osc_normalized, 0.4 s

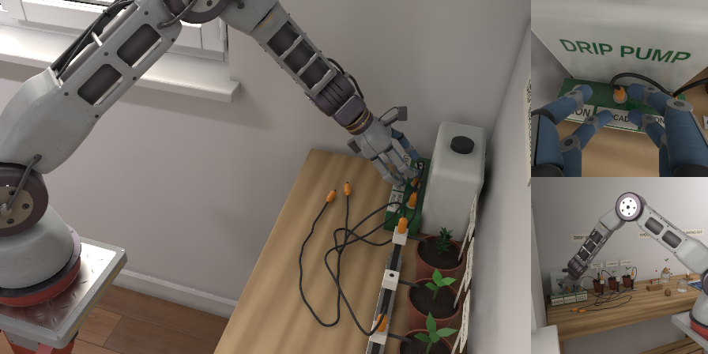R 750 -587 90, 13 -70 -71, -98 -17 0, 42, tips 18 -40 147, 18 18 147, -18 18 146, -18 -18 146. Base. Camera -199 -598 809, 73 25 -63, 33 -95 0

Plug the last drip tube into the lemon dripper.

[-0.076, 0.260, 0.056, 0.026, -0.039, -0.047, 0.60, 0.000, 0.087, 0.001, 0.000, 0.000, 0.000, 0.000, 0.000, 0.000, 0.000, 0.000, 0.000, 0.000, 0.000, 0.000]
